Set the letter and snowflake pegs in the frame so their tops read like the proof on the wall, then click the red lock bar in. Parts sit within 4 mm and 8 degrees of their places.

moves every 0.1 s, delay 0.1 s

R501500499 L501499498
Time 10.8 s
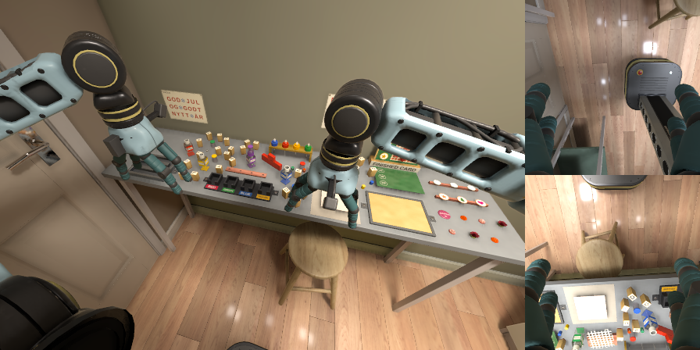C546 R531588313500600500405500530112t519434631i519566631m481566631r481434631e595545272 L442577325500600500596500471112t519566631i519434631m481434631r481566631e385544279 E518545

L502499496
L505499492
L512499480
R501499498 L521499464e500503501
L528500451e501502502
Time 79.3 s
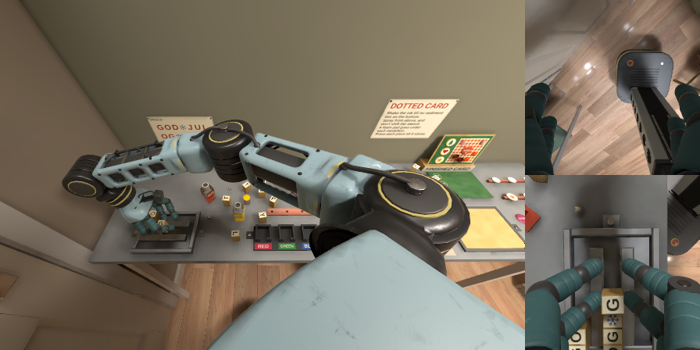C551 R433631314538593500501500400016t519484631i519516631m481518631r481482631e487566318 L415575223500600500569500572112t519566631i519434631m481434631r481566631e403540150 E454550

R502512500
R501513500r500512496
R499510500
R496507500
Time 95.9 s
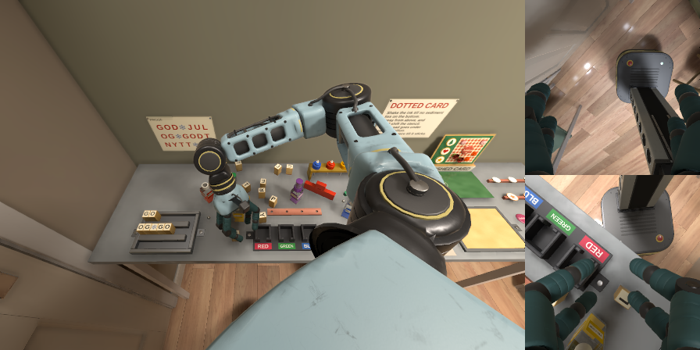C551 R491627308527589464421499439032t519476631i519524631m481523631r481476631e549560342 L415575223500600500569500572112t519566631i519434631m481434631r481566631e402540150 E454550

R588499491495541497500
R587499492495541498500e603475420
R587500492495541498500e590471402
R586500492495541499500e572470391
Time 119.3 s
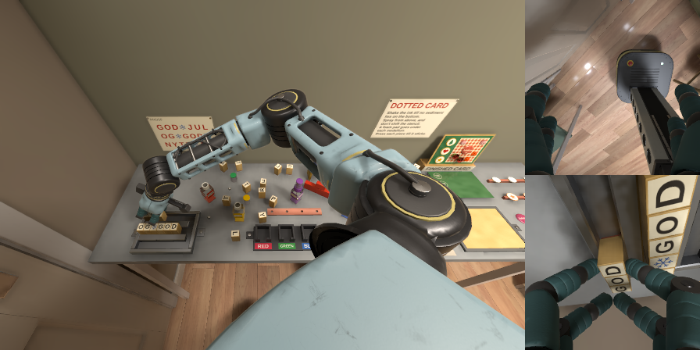C551 R418636326453588509479498402020t519482631i519518631m481509628r481492628e514562338 L415575223500600500569500572112t519566631i519434631m481434631r481566631e402540150 E454550

R501499500
hold
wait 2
Rt500505498i500492497
Rt500502499i500497499
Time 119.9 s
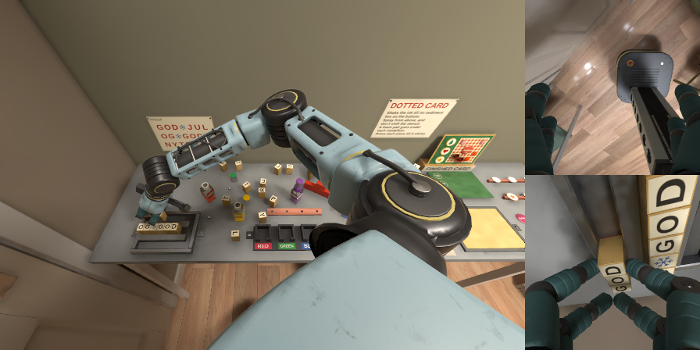C551 R417636326453588509479498402020t519482631i519518631m481509628r481492628e514562338 L415575223500600500569500572112t519566631i519434631m481434631r481566631e402540150 E454550

Rt500499500i500501500m500501500r500499500
Rt500497500i500503500m500503500r500497500
Rt500495500i500505500m500506500r500494500
Rt500494500i500506500m500511502r500489502
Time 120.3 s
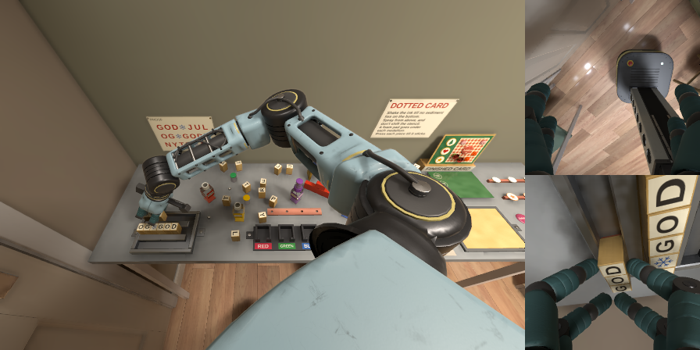C551 R417636326453588509479498402025t519480631i519521631m481510628r481491628e514562338 L415575223500600500569500572112t519566631i519434631m481434631r481566631e402540150 E454550

Rt500497500i500502500m500511502r500489503
Ri500502500m500509502r500491503
Rr500494502
R501499500m500503501r500496501
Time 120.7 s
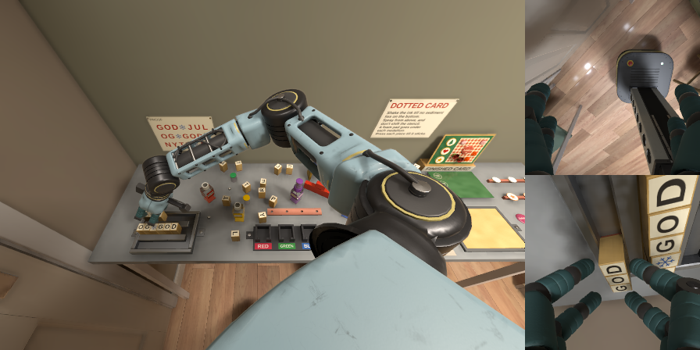C551 R417636326453588509479498402031t519476631i519523631m481521630r481480630e514562338 L415575223500600500569500572112t519566631i519434631m481434631r481566631e402540150 E454550

R501497501
R501494501
R504489500
R514475500500503499500i500500501
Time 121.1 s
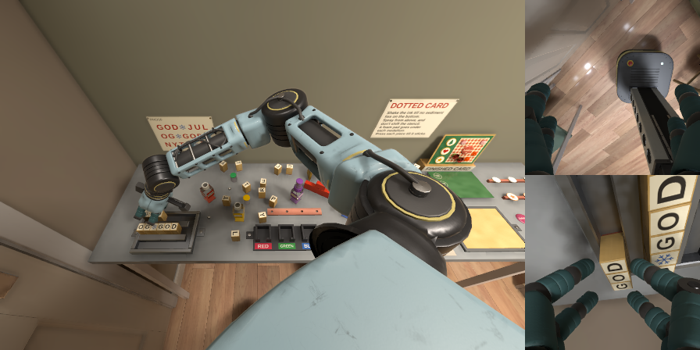C551 R417635326453588509479498402032t519476631i519524631m481523631r481477631e514561338 L415575223500600500569500572112t519566631i519434631m481434631r481566631e402540150 E454550

R528460501500506497500i500499500e523475510
R548446503499511495500i500499500
R566438505498515493500
R578435506497517492500
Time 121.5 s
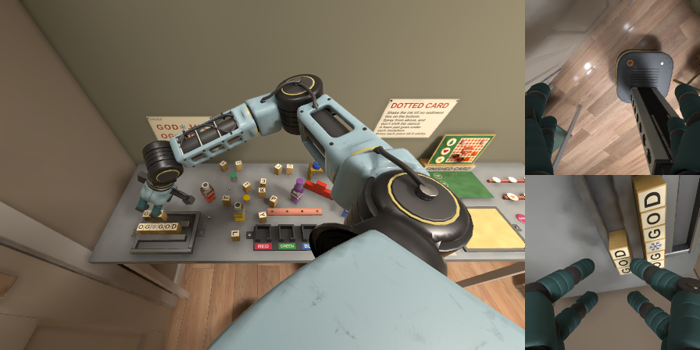C551 R427622327456589512472499404032t519476631i519524631m481523631r481477631e520555341 L415575223500600500569500572112t519566631i519434631m481434631r481566631e403540150 E454550

R584434507496519491500
R585434507496519491500
R585436507496519491500
R585445507495519491500
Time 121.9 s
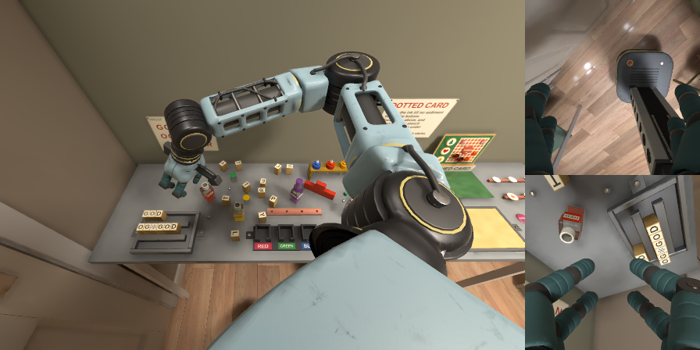C551 R452602329466593516453498412032t519476631i519524631m481523631r481477631e541546343 L415575223500600500569500572112t519566631i519434631m481434631r481566631e402540150 E454550

R585457507495519491500
R585473507494519491500
R584486508494519491500
R584494508493520491500
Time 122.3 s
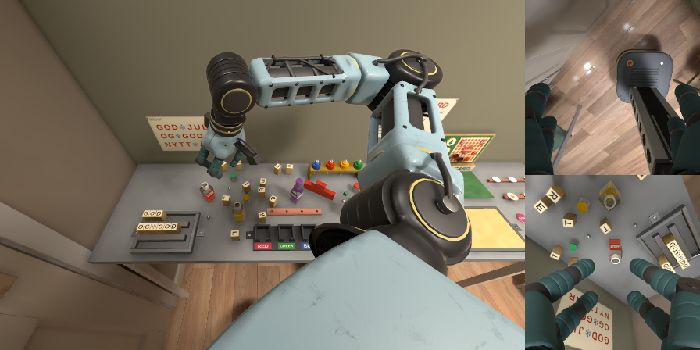C551 R478589332477596517436498423032t519476631i519524631m481523631r481477631e563544339 L415575223500600500569500572112t519566631i519434631m481434631r481566631e402540150 E454550

R584497508493520492500
R584498508492520492500
R584498508492520493500e553528449
R584498508492520493500
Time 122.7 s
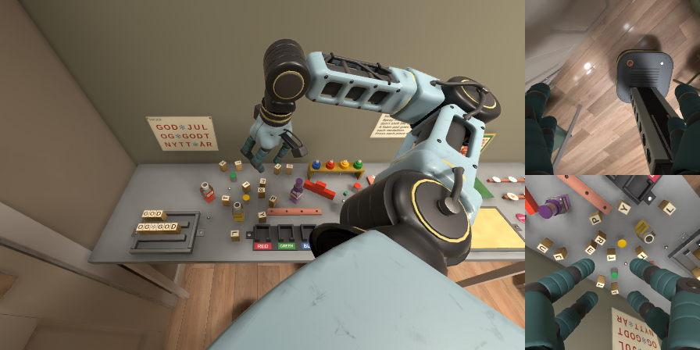C551 R505587335488598513421498439032t519476631i519524631m481523631r481477631e583551327 L414575223500600500569500572112t519566631i519434631m481434631r481566631e402540150 E454550

R583500508492519494500e543525441
R583506508491519494500e539510436
R584515509491519495500e535493430
R585529509492520495500e529483427
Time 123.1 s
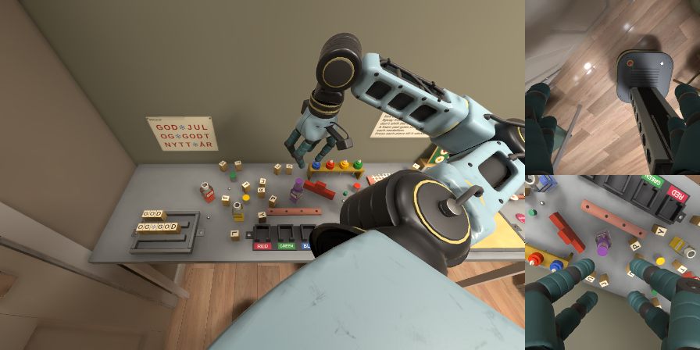C551 R530588339495600506410498456032t519476631i519524631m481523631r481477631e598559309 L414575223500600500569500572112t519566631i519434631m481434631r481566631e402540150 E454550

R585542510492520495500e522484432
R585552510492520495500e513488444
R585559510492520496500e507496457
R585562511492520497500
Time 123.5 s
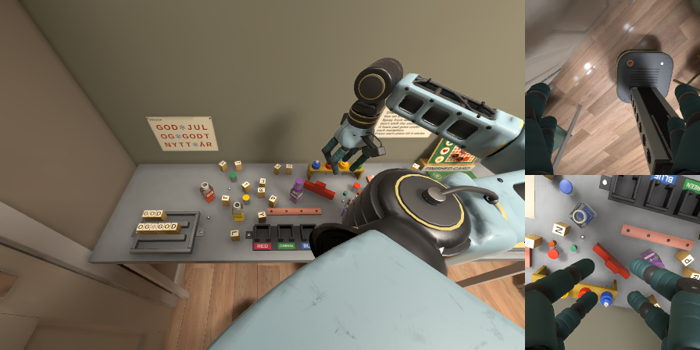C551 R556601342499600497403498477032t519476631i519524631m481523631r481477631e606555288 L414575223500600500569500572112t519566631i519434631m481434631r481566631e402540151 E454550

R585563511492519497500
R582562510492518498500
R576557509492517498500e499506507
R559545506494513498500
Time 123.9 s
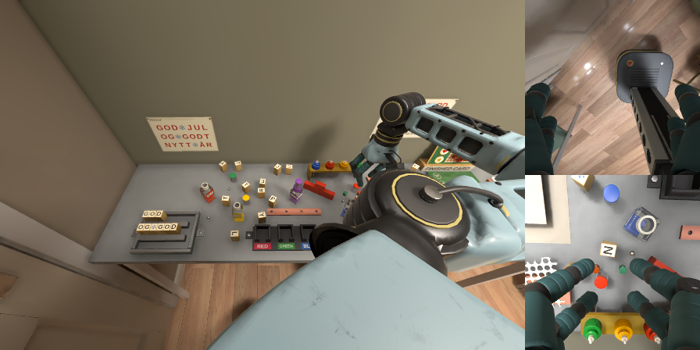C551 R582621346499599487400498497032t519476631i519524631m481523631r481477631e607555281 L414575223500600500569500572112t519566631i519434631m481434631r481566631e402540150 E454550

R540530504497509498500
R521516502499505498500
R510507500
hold
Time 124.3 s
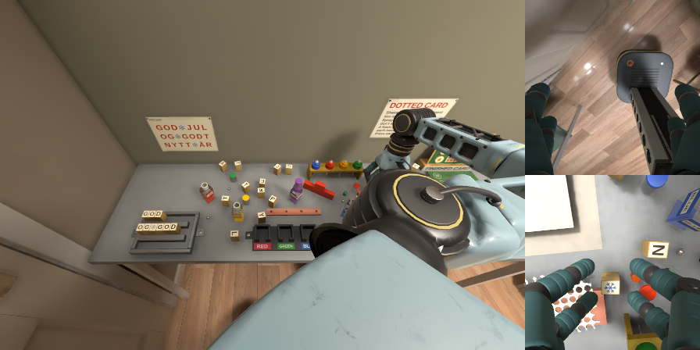C551 R594631347498598483400499507032t519476631i519524631m481523631r481477631e606557284 L414575223500600500569500572112t519566631i519434631m481434631r481566631e401540150 E454550

hold
hold
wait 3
R498499499
hold
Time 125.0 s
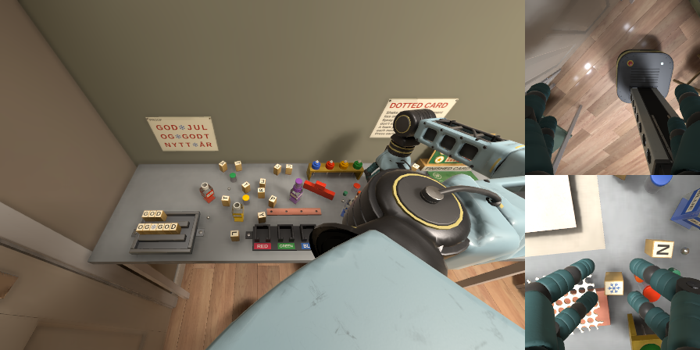C551 R595631347499599483400500508032t519476631i519524631m481523631r481477631e606557284 L414575223500600500569500572112t519566631i519434631m481434631r481566631e402540150 E454550

hold
R499500499
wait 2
R500502499t500503499i500496499m500497499r500504499
R500506499t500506498i500491498m500492498r500509498
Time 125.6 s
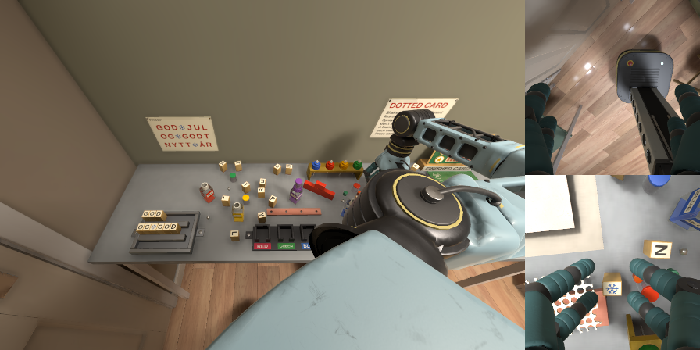C551 R595631347499599483400500508031t519476631i519524631m481523631r481477631e606556284 L414575223500600500569500572112t519566631i519434631m481434631r481566631e402540150 E454550

R500513498t500502500i500497500m500497500r500503500
R500518498t500499501i500501501m500501501r500498501
R500518499t500498501i500504501
R500514499m500503501
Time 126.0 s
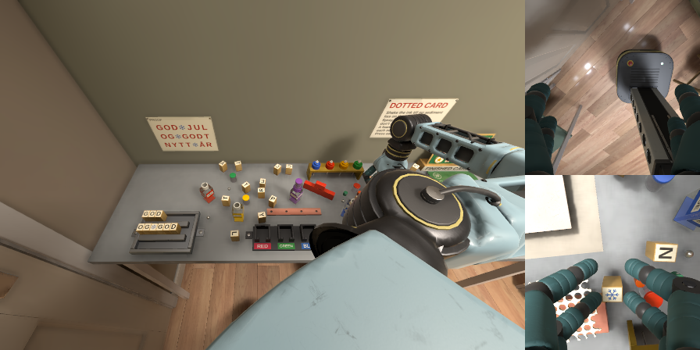C551 R595635347499598483400500508025t519478631i519520631m481520631r481480631e606557284 L414575223500600500569500572112t519566631i519434631m481434631r481566631e402540150 E454550

hold
hold
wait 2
Rt500505500i500495500m500495500r500505500
hold
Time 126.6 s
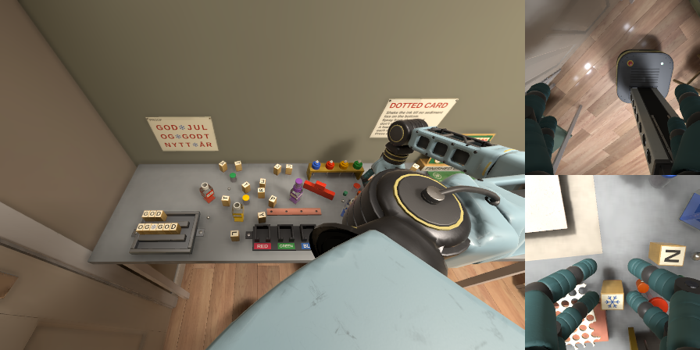C551 R595638347499599483400500508028t519478631i519522631m481522631r481478631e606558285 L414575223500600500569500572112t519566631i519434631m481434631r481566631e402540150 E454550

hold
Rt500502499i500496499m500495498r500505498
R500498500t500504498i500492497m500490496r500510496
R500493500t500500501i500499500m500498499r500502499
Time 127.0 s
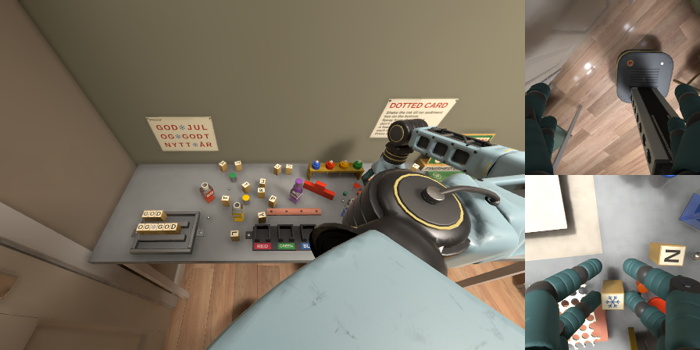C551 R595638347499599483400500508018t519483631i519517631m481519631r481481631e606558285 L414575223500600500569500572112t519566631i519434631m481434631r481566631e402540150 E454550

R494482498500498500500t500499501m500498500r500502500
R484466494500495500500e502494488
R467452488500490500500i500502501m500497500r500503500e502491487
R449442482500485500500e502490487
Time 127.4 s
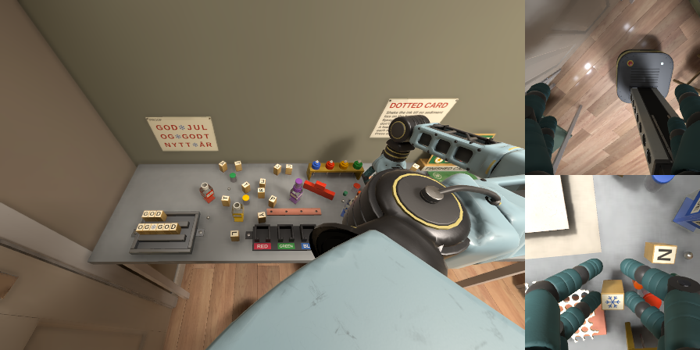C551 R593634347499599483400500506016t519483631i519515631m481519631r481481631e606556284 L414575223500600500569500572112t519566631i519434631m481434631r481566631e401540150 E454550

R434437478500480500500m500496499r500504499e502490492
R425436475500477500500e501492502
R421435474500476501500e499486514 Le500501499
R420435473500476501500m500495499r500505499e496479526
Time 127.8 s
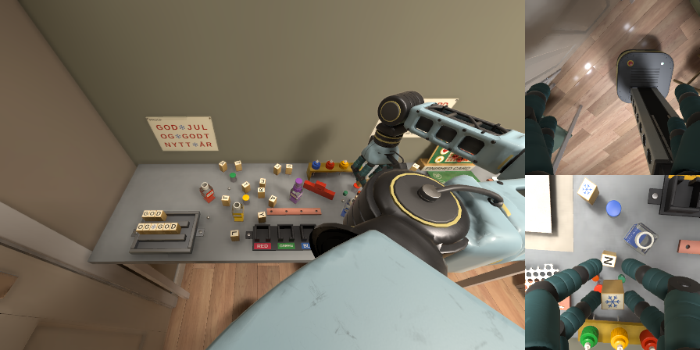C551 R575615341503599484401501488017t519483631i519516631m481518632r481482632e607553281 L414575223500600500569500572112t519566631i519434631m481434631r481566631e402539151 E454550

R420436473500476501500e492469538
R419437473500475501500e486466550
R419444473499475501500m500494498r500505498e478475564
R418455473499475501500r500506498e468493578
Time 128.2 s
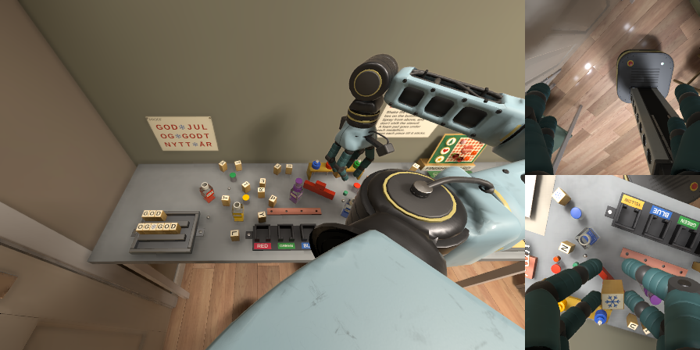C551 R550594333507599487407501462017t519483631i519516631m481518632r481482632e605545291 L414574223500600500569500572112t519566631i519434631m481434631r481566631e402539151 E454550

R418470474499475501500
R418483477499475502500m500494498
R418493482499476502500
R417499488499476502500r500507498e410530578
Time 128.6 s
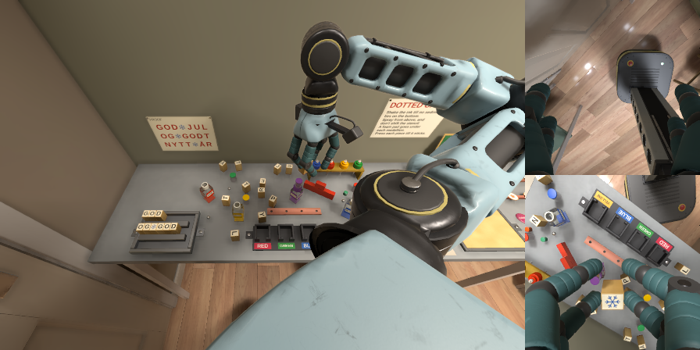C551 R525582326511599490421502439017t519483631i519516631m481518632r481482632e592545317 L414574223500600500569500572112t519566631i519434631m481434631r481566631e402539151 E454550

R415508493500476502500m500493498e405527562
R413520496500475502500e408516545
R413535498500475502500m500493497r500507497e413512530
R413549500501475502500r500508497e418508519
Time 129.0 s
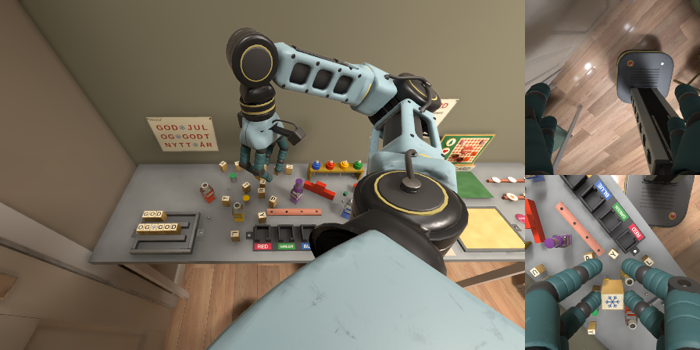C551 R499584323512599491440500420017t519483631i519516631m481518632r481482632e564554339 L414575223500600500569500572112t519566631i519434631m481434631r481566631e402540150 E454550

R414558501501476502500e421512510
R414564502502476503500e422515502
R414565502502475503500m500492498
R414566503502475503500
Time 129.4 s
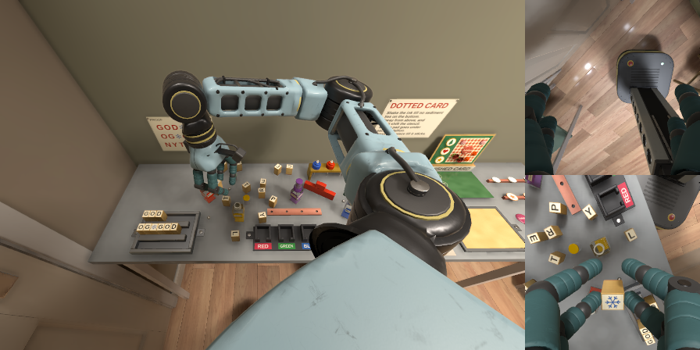C551 R472600323514599494463500407017t519483631i519516631m481518631r481482631e538558344 L415575223500600500569500572112t519566631i519434631m481434631r481566631e402540150 E454550

R416565503501475503500
R418563502501477503500m500491497r500508497
R431554502502480503500r500509497
R451540501502486503500
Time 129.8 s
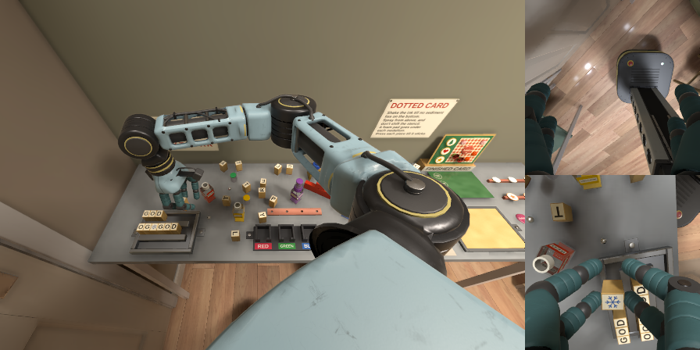C551 R445621324514599497488499401017t519483631i519516631m481518631r481482631e513565338 L415575223500600500569500572112t519566631i519434631m481434631r481566631e402540150 E454550

R471524501502491503500
hold
Rm500490497
hold
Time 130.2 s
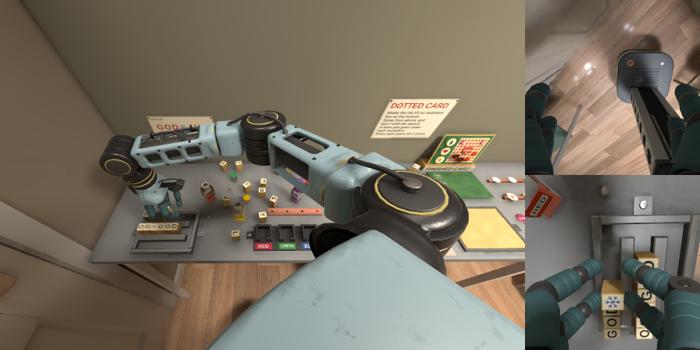C551 R432631325512599500501500400017t519483631i519516631m481518631r481482631e502568331 L415575223500600500569500572112t519566631i519434631m481434631r481566631e403540150 E454550

Rr500510497
hold
hold
Rm500489497
hold
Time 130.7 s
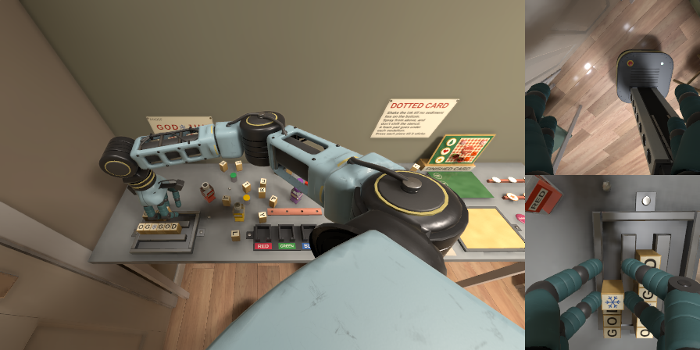C551 R432631325511599501502501400017t519483631i519516631m481518631r481482631e502568330 L415575223500600500569500572112t519566631i519434631m481434631r481566631e403540150 E454550

R503500500
Rr500511497
hold
Rm500489496
R501499500
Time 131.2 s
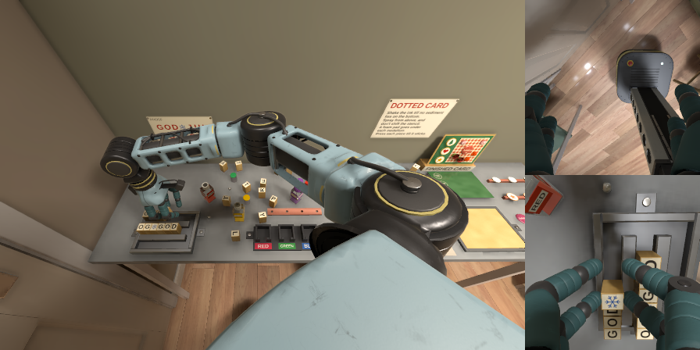C551 R432631325511599501502501400017t519483631i519516631m481517632r481482631e502568331 L415575223500600500569500572112t519566631i519434631m481434631r481566631e402540150 E454550

hold
Rr500512496
hold
R502501500
R502505500m500488496
R502509500
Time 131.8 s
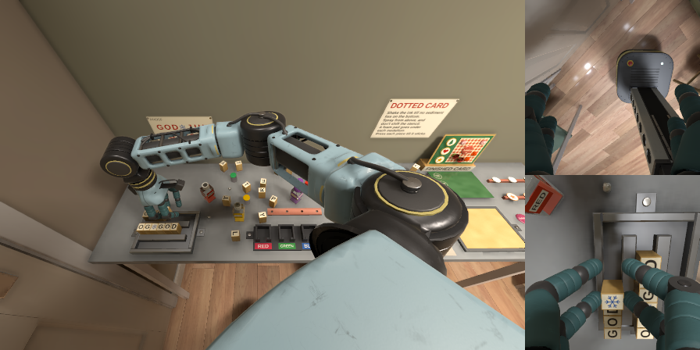C551 R432631325511599501502501400017t519483631i519516631m481517631r481482632e502568331 L415575223500600500569500572112t519566631i519434631m481434631r481566631e403540150 E454550

R501512500r500513496
R500513500
R498511500m500488495r500513495
R497507500
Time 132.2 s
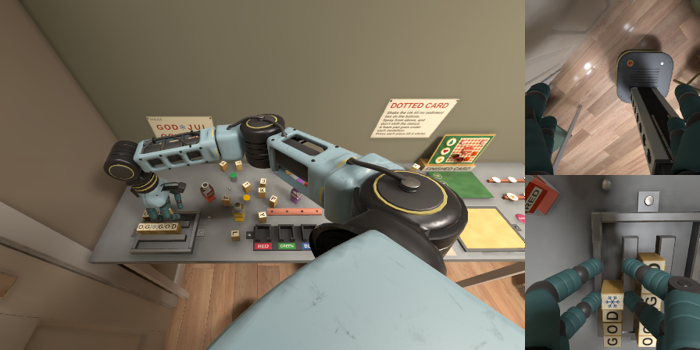C551 R432635325511599501502501400017t519483631i519516631m481517631r481482632e502570330 L415575223500600500569500572112t519566631i519434631m481434631r481566631e402540150 E454550

R496504500
R497501500r500513495
Rm500487495
hold
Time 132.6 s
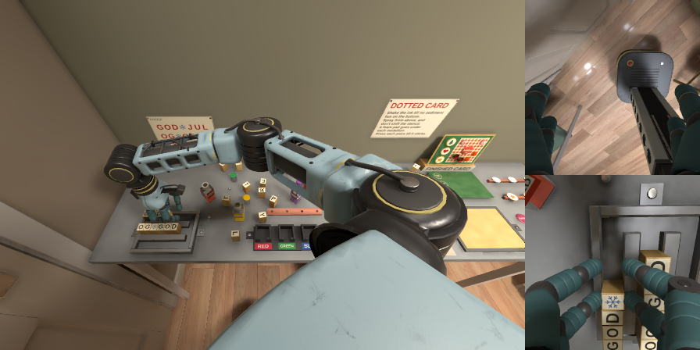C551 R431637325511599501502500400017t519483631i519516631m481518631r481483631e500571329 L415575223500600500569500572112t519566631i519434631m481434631r481566631e403540150 E454550

hold
Rt500494500i500506500m500493496r500507496
Rt500493500i500508500m500495496r500504496
Rm500496497r500503497
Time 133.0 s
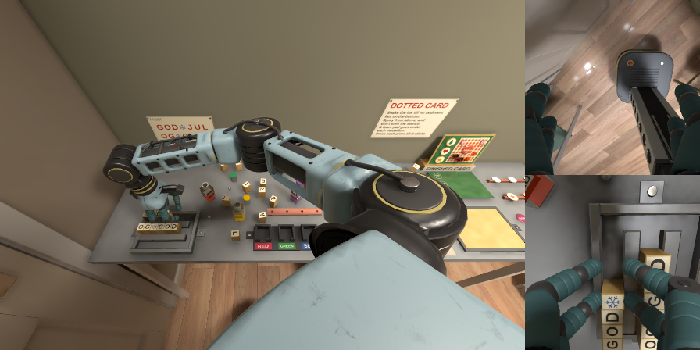C551 R430637325511599501502501400019t519482631i519517631m481518631r481483631e500571328 L415575223500600500569500572112t519566631i519434631m481434631r481566631e402540150 E454550

Rm500497498r500502497
Rm500498499r500502498
Rm500499499r500501499
Rm500500499r500501500
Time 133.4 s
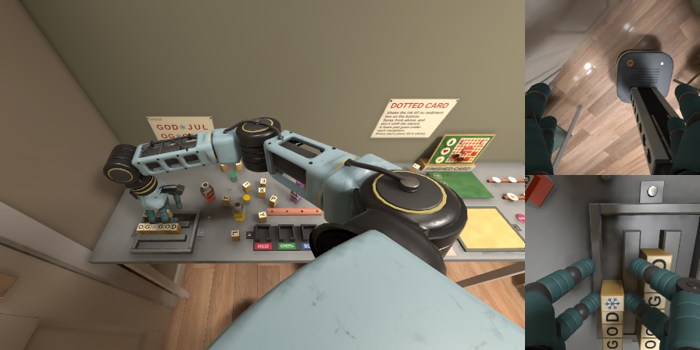C551 R430637325511599501502501400032t519476631i519524631m481518629r481481629e500571328 L415575223500600500569500572112t519566631i519434631m481434631r481566631e403540150 E454550

Rm500501500r500499501
R501499501m500502501r500498501
Rm500502501r500498501
Rm500504501r500497501
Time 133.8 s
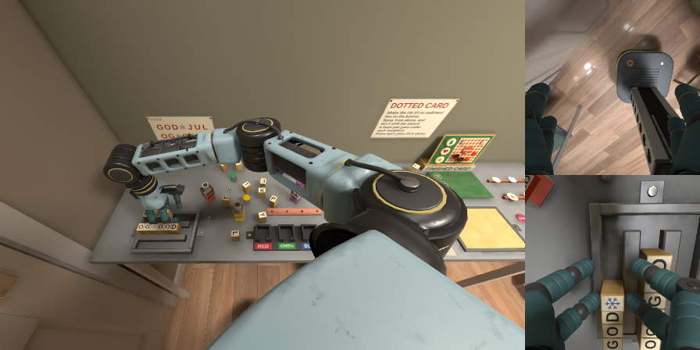C551 R430637325511599501502501400032t519476631i519524631m481520629r481480630e500571328 L415575223500600500569500572112t519566631i519434631m481434631r481566631e403540150 E454550

R502498500m500503501r500497501
R502497500m500503501r500497501
R502494500
R502489500
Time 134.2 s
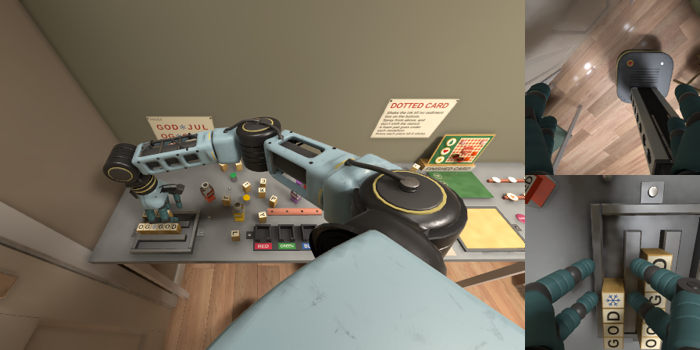C551 R430636325511599501502501400032t519476631i519524631m481523631r481477631e500570329 L415575223500600500569500572112t519566631i519434631m481434631r481566631e403540150 E454550

R503475501500501500500
R508462502500503499500e506481509
R522458508499509496500
R540464516499516493500
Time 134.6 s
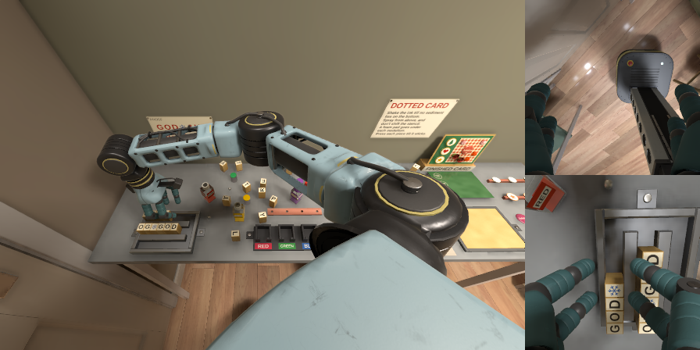C551 R431628325512599501500501400032t519476631i519524631m481524631r481476631e501568330 L415575223500600500569500572112t519566631i519434631m481434631r481566631e403540150 E454550

R557476524498523491500
R568486530497527489500
R574494533496530488500
R576497534495531487500
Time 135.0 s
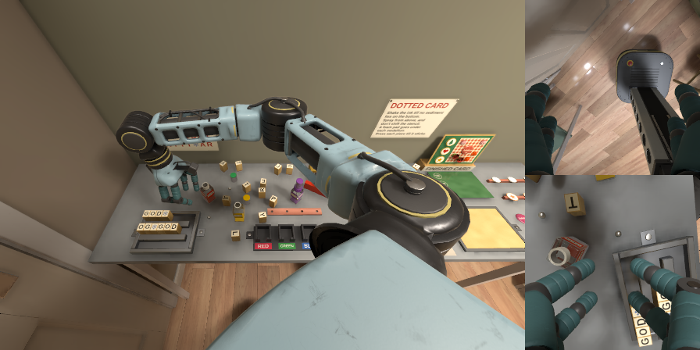C551 R448621333520598495476500403032t519476631i519524631m481524631r481476631e512564337 L415575223500600500569500572112t519566631i519434631m481434631r481566631e402540150 E454550

R577500534494532487500e556499513
R576503535494532488500e556499509
R573514534493531489500e552500505
R568524532493528490500
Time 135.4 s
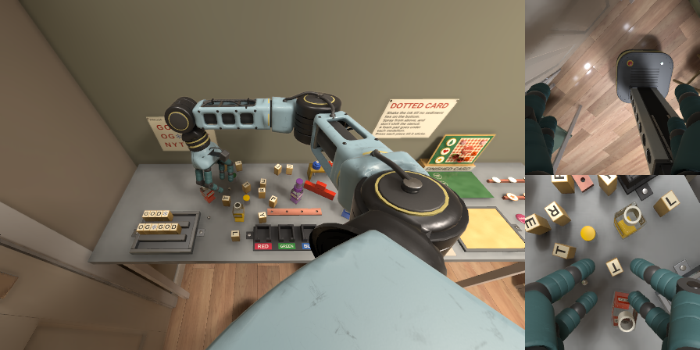C551 R471621344528594481445500417032t519476631i519524631m481524631r481476631e530564342 L415575223500600500569500572112t519566631i519434631m481434631r481566631e402540150 E454550

R553527524494521492500
R535523516496514495500
R518514508498508497500
R508507503
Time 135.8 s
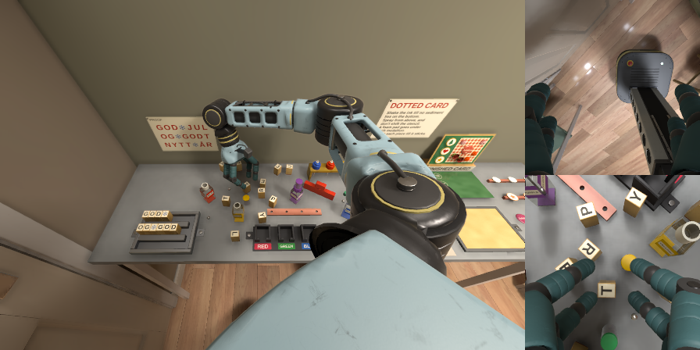C551 R487629351529590468427499431032t519476631i519524631m481524631r481476631e541566342 L415575223500600500569500572112t519566631i519434631m481434631r481566631e402540150 E454550

hold
hold
R501500499
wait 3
R500500498
hold
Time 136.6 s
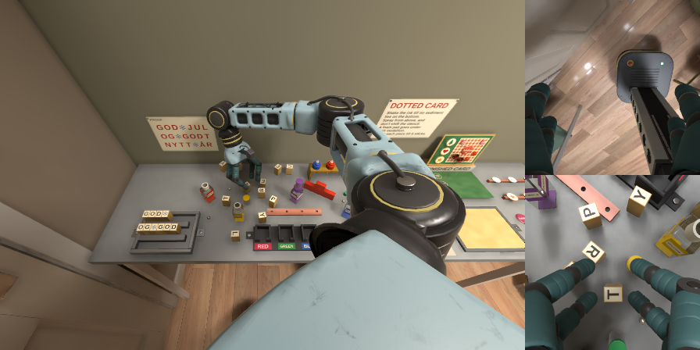C551 R488630352530590467426500433032t519476631i519524631m481524631r481476631e542566342 L415575223500600500569500572112t519566631i519434631m481434631r481566631e402540150 E454550

hold
hold
R500502500
R500505500
R501512499
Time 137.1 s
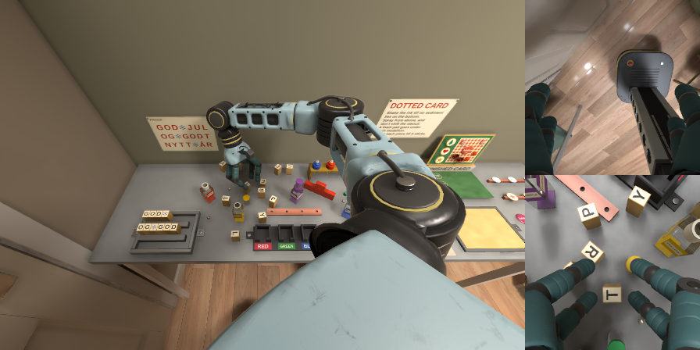C551 R488630351530590467426500433032t519476631i519524631m481524631r481476631e542566342 L415575223500600500569500572112t519566631i519434631m481434631r481566631e402540150 E454550

R501518499
R501518499
R501514500
R501508500
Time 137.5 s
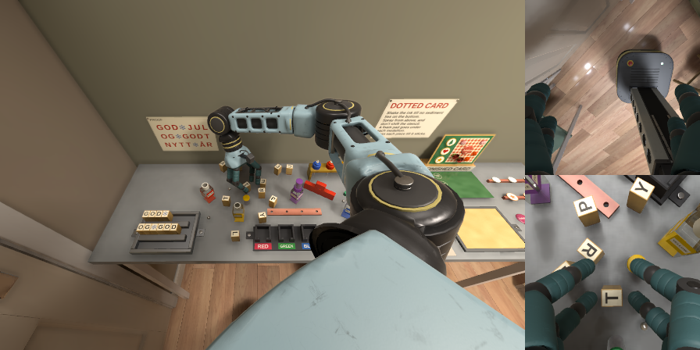C551 R488635351530590467426500433032t519476631i519524631m481524631r481476631e541568342 L415575223500600500569500572112t519566631i519434631m481434631r481566631e402540150 E454550

R501504499
hold
hold
hold
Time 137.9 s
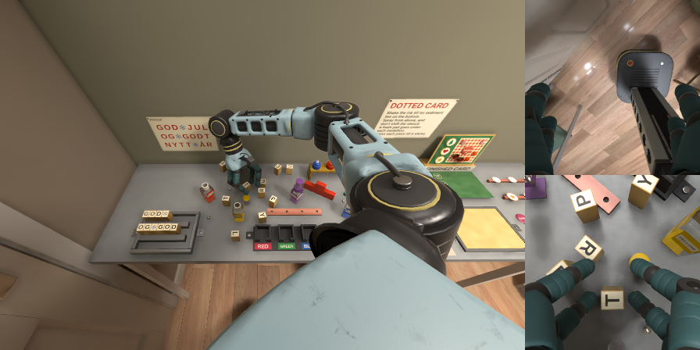C551 R488637351530590467426500433032t519476631i519524631m481524631r481476631e541569341 L415575223500600500569500572112t519566631i519434631m481434631r481566631e402540150 E454550

Rt500505500i500495500m500496500r500505500
hold
Rt500505500i500495500m500496500
Rt500504500i500495500m500496500r500505500
Rt500501500i500499500m500499500r500501500
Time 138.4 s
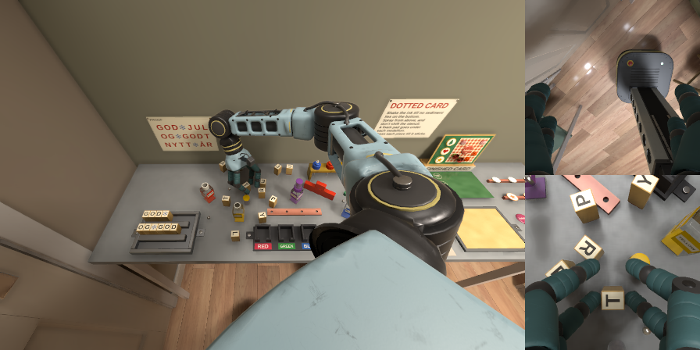C551 R488637351530590467426500433021t519482631i519519631m481520631r481481631e541569341 L415575223500600500569500572112t519566631i519434631m481434631r481566631e402540150 E454550

Rt500503498i500495498m500495498r500506498
R500499499500499500500t500505498i500491497m500491497r500509497
R499495498t500505498m500491497r500509497
R497489496500497500500t500504499m500491497r500509497
R488476488501493501500r500509497
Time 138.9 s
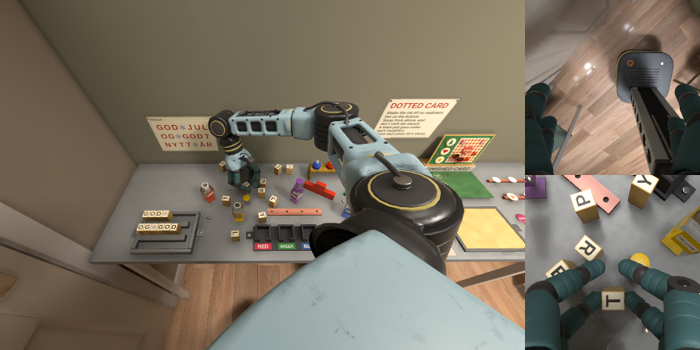C551 R488637351530590468426500432009t519487629i519512629m481518630r481483631e541569341 L415575223500600500569500572112t519566631i519434631m481434631r481566631e402540150 E454550

R477463478501486501500
R463456466501479501500
R453457456501473501500e458484501
R446468450501470502500e447481498
